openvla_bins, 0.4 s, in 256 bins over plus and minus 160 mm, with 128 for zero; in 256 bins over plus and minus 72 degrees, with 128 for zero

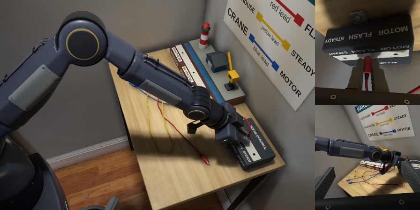R -16 179 376, 37 -72 59, 87 49 5, 110. L 262 97 756, 73 46 52, 10 -81 58, 12. Camera 1545, -2 -58 -81

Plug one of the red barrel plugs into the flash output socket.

128 128 128 128 128 128 255 128 133 134 128 128 128 0
